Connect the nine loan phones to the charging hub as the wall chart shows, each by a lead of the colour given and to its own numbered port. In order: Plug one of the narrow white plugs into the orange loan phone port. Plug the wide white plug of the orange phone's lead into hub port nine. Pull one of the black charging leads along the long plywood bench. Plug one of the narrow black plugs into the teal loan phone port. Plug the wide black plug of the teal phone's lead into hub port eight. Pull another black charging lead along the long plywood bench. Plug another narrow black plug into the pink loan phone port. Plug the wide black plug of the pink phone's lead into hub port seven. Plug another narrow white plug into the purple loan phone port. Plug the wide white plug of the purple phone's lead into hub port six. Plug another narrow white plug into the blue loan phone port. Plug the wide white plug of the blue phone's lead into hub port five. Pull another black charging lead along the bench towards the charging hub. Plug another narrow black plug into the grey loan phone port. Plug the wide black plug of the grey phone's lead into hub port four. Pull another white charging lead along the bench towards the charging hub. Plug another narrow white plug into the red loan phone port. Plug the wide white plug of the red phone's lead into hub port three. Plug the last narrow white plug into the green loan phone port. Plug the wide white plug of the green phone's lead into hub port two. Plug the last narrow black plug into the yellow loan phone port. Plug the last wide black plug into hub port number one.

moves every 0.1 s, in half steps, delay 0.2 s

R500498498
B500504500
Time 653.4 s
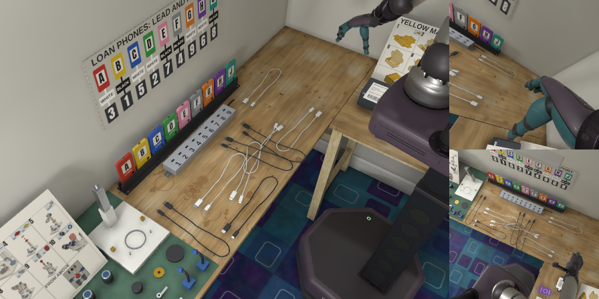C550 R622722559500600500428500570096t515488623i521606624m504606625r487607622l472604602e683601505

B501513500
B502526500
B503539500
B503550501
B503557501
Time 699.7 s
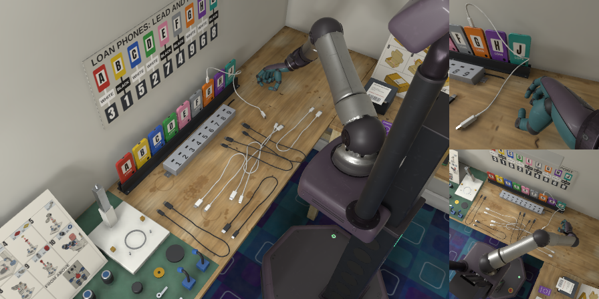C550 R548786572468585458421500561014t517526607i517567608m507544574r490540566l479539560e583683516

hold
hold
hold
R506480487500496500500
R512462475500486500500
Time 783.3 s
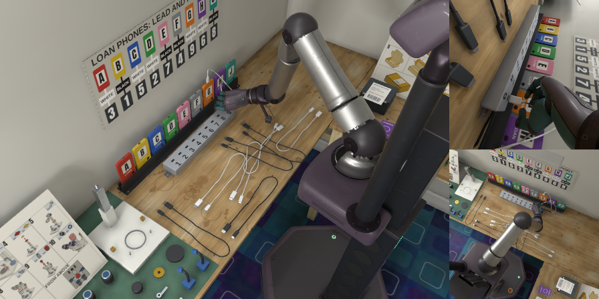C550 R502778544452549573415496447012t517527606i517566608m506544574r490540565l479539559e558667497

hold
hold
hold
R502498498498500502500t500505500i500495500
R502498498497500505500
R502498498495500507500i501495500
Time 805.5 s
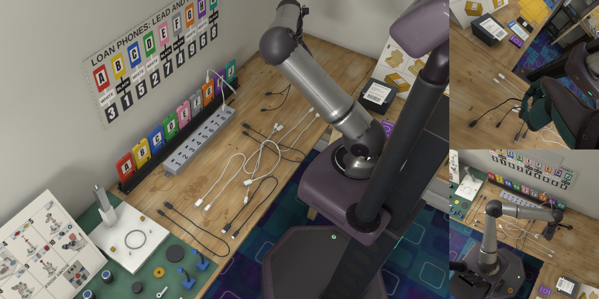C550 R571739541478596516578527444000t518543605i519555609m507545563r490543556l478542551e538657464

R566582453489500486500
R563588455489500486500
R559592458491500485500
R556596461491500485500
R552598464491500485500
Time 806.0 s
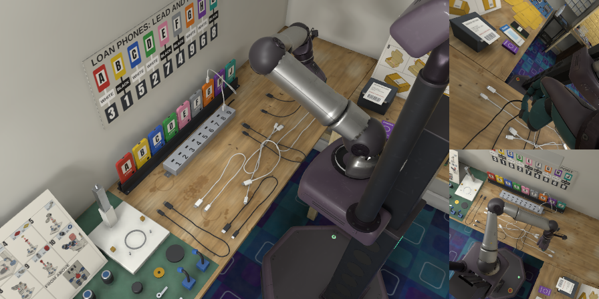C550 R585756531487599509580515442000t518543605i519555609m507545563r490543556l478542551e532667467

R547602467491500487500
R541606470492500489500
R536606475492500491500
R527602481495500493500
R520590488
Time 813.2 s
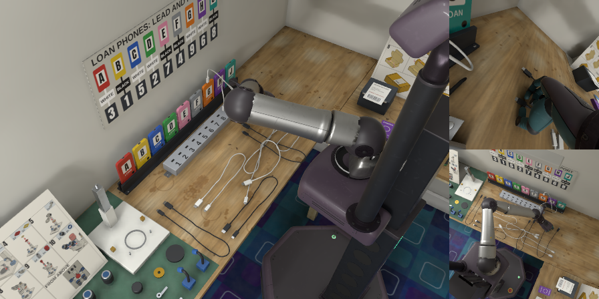C550 R543797549501600500565499576007t518531606i518563607m507543574r490540566l478539559e517697453

Rt500501500i501496500
Rt500498500i501496500
Ri499500500
Rt500502499i500498499m500500499r500500499l501500499
Rt500506497i500496497m500500497r500500497l501500497
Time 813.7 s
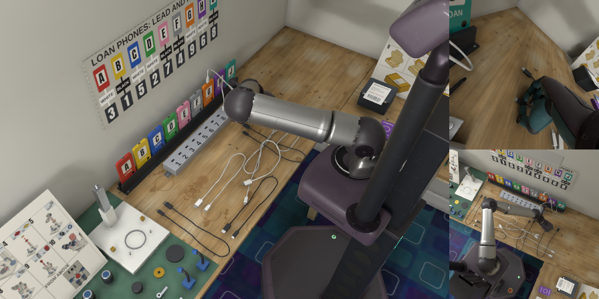C550 R543797549501600500565499576003t518532606i519558608m507543574r490540566l478539559e517697453

Rt500508497i501493497
R502498500m500500497r500500497l501500497
R502492502m500500497r500500497l501501497
R502486500t501507497i502493497m500500497
R502476500t501508497i502492496m500500497r500500497l500500498
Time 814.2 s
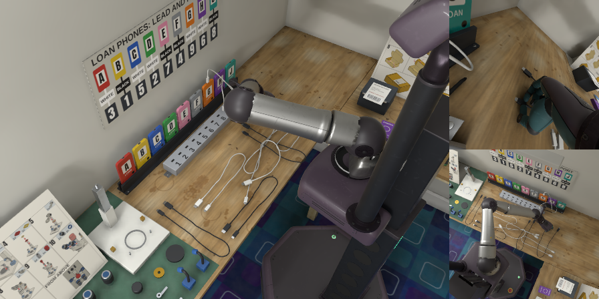C550 R543797549501600500565499576001t518534606i518557607m507543570r490540562l479539556e517697453

R502468500m500500497r500501497l500500498
R502460500
R502462500m500500497r500501498l500501498
hold
R502486502
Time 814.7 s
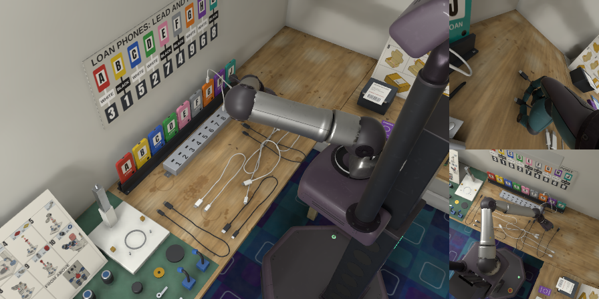C550 R543791549500600500565499576001t518535606i520557608m507543566r490541558l479540553e517694452

Rm500501499r500501499l500501499
hold
hold
R498478502496518503500t501509495i501490494m500501500r499502499
R495456507493536507500t502515492i502485491r499501500l500500501
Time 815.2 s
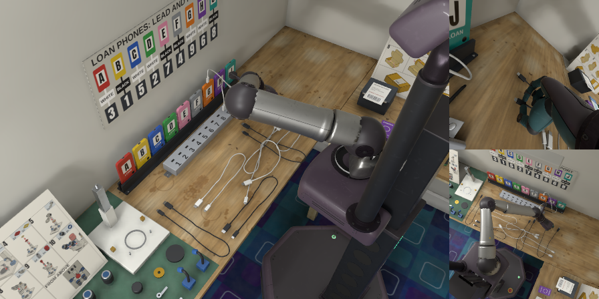C550 R543789549501600500565499576001t518534606i520557608m507544563r490542557l478541551e517691451

R490444512492554512500t503518490i503483489
R487444515490566514500i503482488
R483448518489574516500t502519489r500501499l500500499
R481452520489578518500m500500499
R479454520492580520500
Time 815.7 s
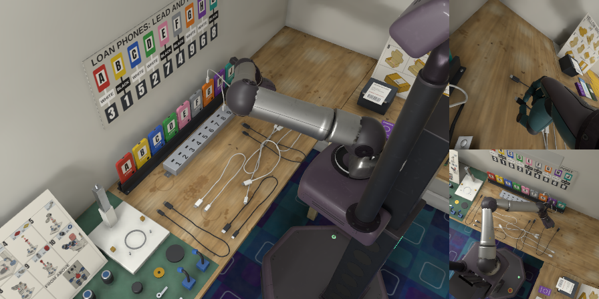C550 R541781551494600497585507553001t519534607i519557608m507545563r490543557l478541552e518691454

R479456520494580520500
R479458520496580519500
R478460523494578520500
R478460525488576521500
R476460525482576522500
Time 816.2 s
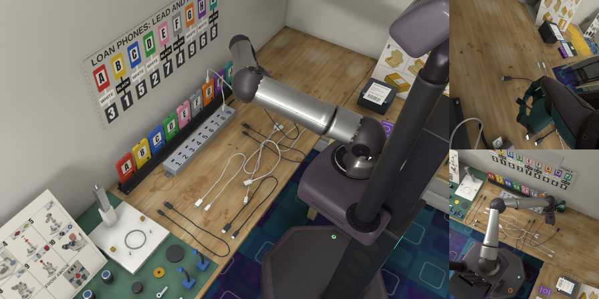C550 R535772555479598500598521499001t518534607i519557608m507545562r490543556l478541551e522690466

R476460525474574525500
R474462525471572530500
R475462527470568534500
R475462527471566538500
R475462527471564542500
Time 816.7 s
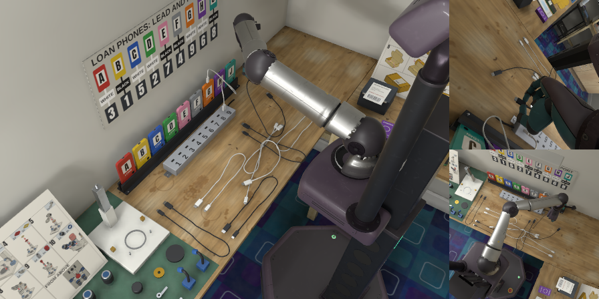C550 R529764560464593502579531447001t518534607i519557608m507545562r490543556l478541551e532689484

R475464527472564546500
R475466527475562550500
R473468530477562551500
R473468528480560555500
R473472528485558558500
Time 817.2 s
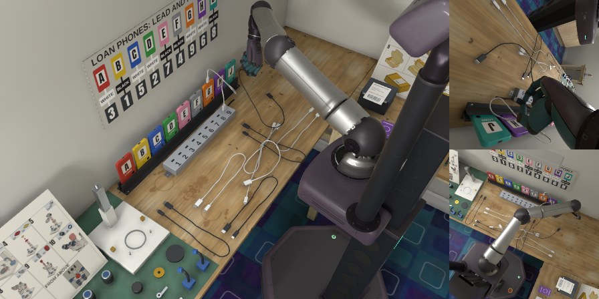C550 R523757566440580507537535414001t518534607i519557608m507545562r490543556l478541551e547686499

R473474528489558561500
R473476528495558560500
R471480528500558561500
R469484528503556558500
R467494531507554556500
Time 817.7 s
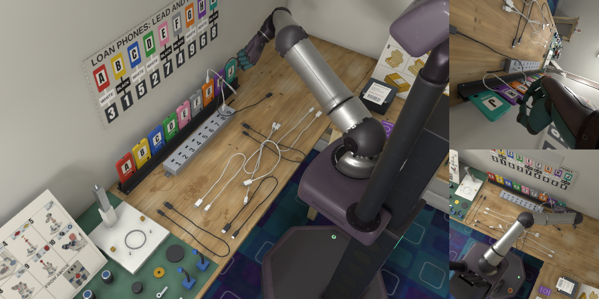C550 R516750573420553529486531406001t518534607i519557608m507545562r490543556l478541551e555680502

R465502531507548548500
R467514529504534534500
R470522524499520518500
R481520516
hold
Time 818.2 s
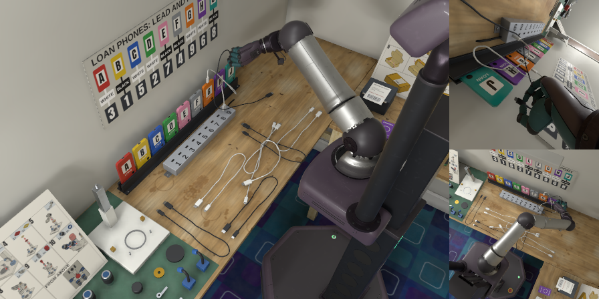C550 R509749581421524557447522418001t518534607i519557608m507545562r490543556l478541551e557676502

R498502502500500502500
hold
hold
hold
R500500498507498497500
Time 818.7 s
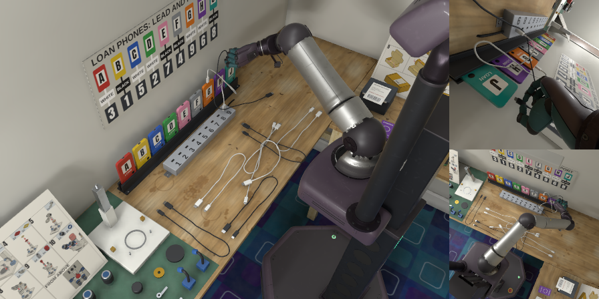C550 R507751582422523558445520419001t518534607i519557608m507545562r490543556l478541551e557679503

R500504498513498495500
R498508498
R500510498507498497500
R500512498
R502512498
hold
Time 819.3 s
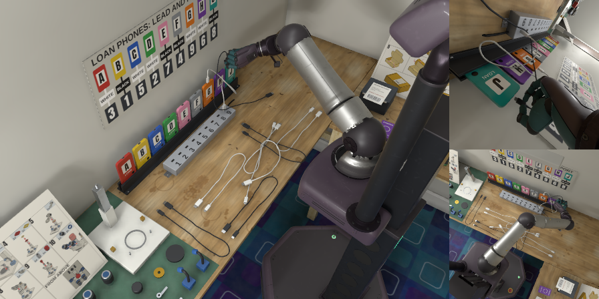C550 R507752582422521559447526419001t518534607i519557608m507545562r490543556l478541551e556679503

hold
hold
hold
hold
hold
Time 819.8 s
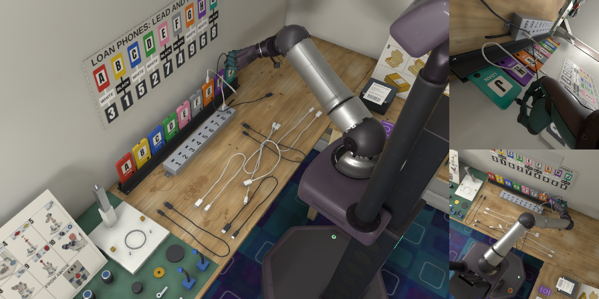C550 R507754582422521558447527419001t517535607i519557608m507545562r490543556l478541551e556680503

hold
hold
R506500499501496518500
R510500498501494535500
R512500500496496544500
R513502502490500543500
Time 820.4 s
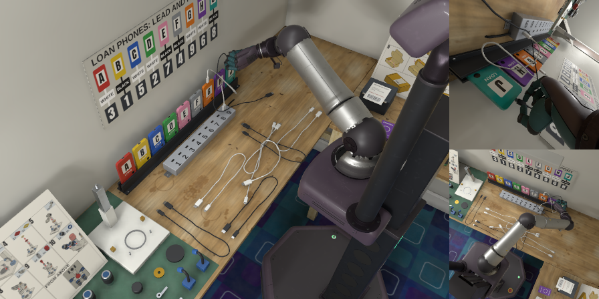C550 R507754582420518558447525419001t517535607i519557608m507545562r490543556l478541551e556681504

R511502502483504538500
R509504502478506535500i504482486
R509506504473498530500
R509506504472488526500
R507508505474480521500
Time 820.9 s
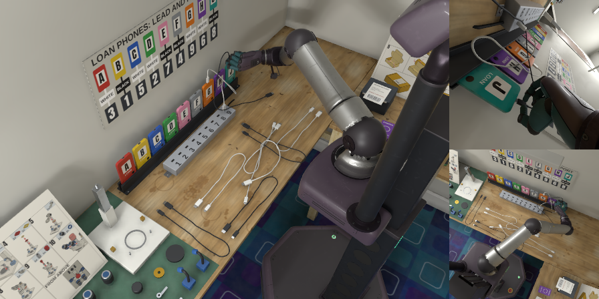C550 R509753583418501558442502418001t516535607i519557609m507545562r490543556l478541551e563688510

R507508505477478519500
R504510501488488512500
R504510497499502506500
R501510494512516498500
R500510492517522493500
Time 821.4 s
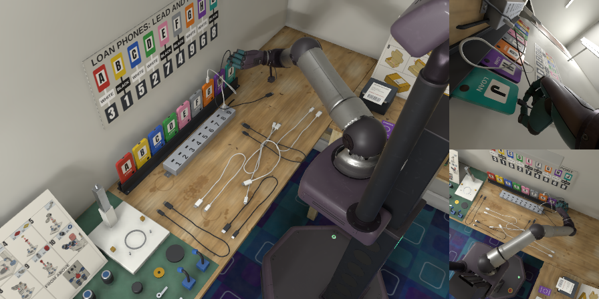C550 R509753584413498549452482414001t515535607i518557609m507545562r490543556l478541551e570699516

R500510492515512491500t506518489
R501508496505498493500
R504508497499492496500
hold
R504508497
